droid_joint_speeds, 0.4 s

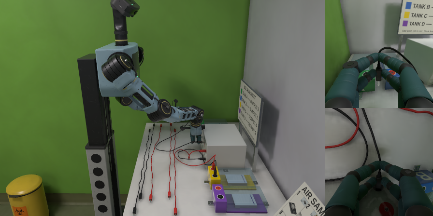R joints 36 -8 -64 50 40 -62 -46, 433 114 49, 2 29 -96, -9 95 29, 0, tips 19 -2 131, 19 7 131, -19 11 131, -19 -11 131. L joints -21 -8 35 87 116 -48 -30, 423 353 140, 99 -12 -4, -12 -99 2, 0, tips 19 3 130, 19 -6 131, -19 -11 130, -19 11 131. Torso joints 856. Base. Camera 323 -1250 763, -6 94 -34, 100 5 -2

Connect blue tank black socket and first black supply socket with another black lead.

[0.00, 0.00, 0.00, -0.01, 0.00, 0.00, 0.00, 0.83, 0.000, -0.119, 0.061, 0.000, 0.139, 0.101, 0.000, 0.131, 0.095, 0.000, -0.129, 0.092, 0.09, -0.18, -0.18, 0.01, -0.10, 0.18, -0.13, 1.00, 0.000, 0.000, 0.000, 0.000, 0.000, 0.000, 0.000, 0.000, 0.000, 0.000, 0.000, 0.000, 0.001, -0.001, 0.000, 0.001]
